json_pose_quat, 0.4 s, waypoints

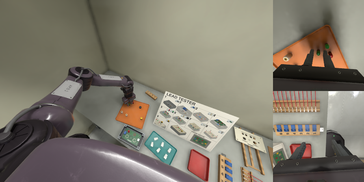R 134 -447 162, 0 0 -100, -99 12 0, 80. L 521 240 28, 0 0 -100, 83 -55 0, 28. Base. Head 20 50. Camera 126 25 756, 60 22 -77, 34 -94 0
{"right": {"position": [0.134, -0.447, 0.162], "rotation": [0.001, -0.664, 0.748, -0.001], "gripper": 0.080}, "left": {"position": [0.521, 0.240, 0.028], "rotation": [0.001, -0.881, -0.474, 0.001], "gripper": 0.028}, "base": [0.000, 0.000, 0.000], "head": [0.352, 0.879]}

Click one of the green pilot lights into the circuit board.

{"left": {"rotation": [0.000, -0.881, -0.473, 0.001], "gripper": 0.007}}
